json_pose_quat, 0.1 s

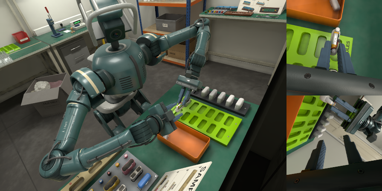R 394 -40 155, 0 95 -33, -72 23 66, 36. L 344 77 84, 2 -67 -74, -100 0 -2, 15. Base. Camera 667 -430 643, -59 50 -63, 73 67 -15
{"right": {"position": [0.394, -0.040, 0.155], "rotation": [0.228, -0.317, 0.750, 0.534], "gripper": 0.036}, "left": {"position": [0.344, 0.077, 0.084], "rotation": [0.248, 0.657, -0.662, 0.262], "gripper": 0.015}, "base": [0.000, 0.000, 0.000]}

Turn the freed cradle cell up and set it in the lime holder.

{"right": {"position": [0.394, -0.040, 0.160], "rotation": [0.121, -0.170, 0.797, 0.567]}, "left": {"position": [0.331, 0.079, 0.067], "rotation": [0.226, 0.666, -0.670, 0.237], "gripper": 0.012}}
